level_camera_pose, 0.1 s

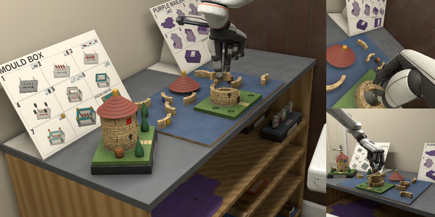R 158 581 1483, 1 100 -1, 37 1 93, 5, tips 21 51 176, 34 77 178, 9 78 178, -14 60 80, -31 60 72. Base. Camera 708, -3 43 90, 100 6 0
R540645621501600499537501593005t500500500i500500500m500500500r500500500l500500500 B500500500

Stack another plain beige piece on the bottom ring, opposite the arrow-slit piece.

R540645626500600500513500599000t502513496i498492497m500494497l501499500
